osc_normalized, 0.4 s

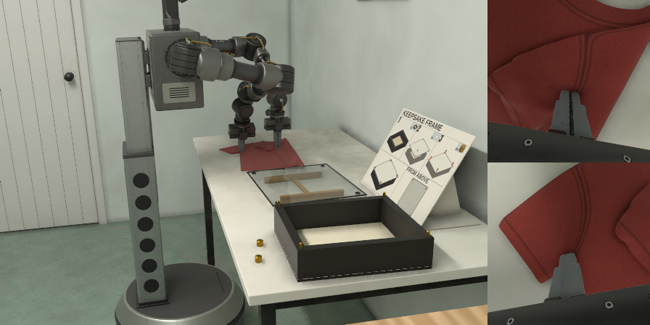R 324 133 18, 1 35 -94, 100 -3 0, 0. L 495 152 17, 0 0 -100, 100 -4 0, 2. Base. Camera -115 -2042 639, 19 94 -29, 98 -21 -4

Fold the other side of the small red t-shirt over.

[0.000, 0.001, -0.007, 0.000, 0.000, 0.000, 0.87, 0.071, -0.006, -0.001, 0.000, 0.000, 0.000, 0.89, 0.000, 0.000, 0.000]
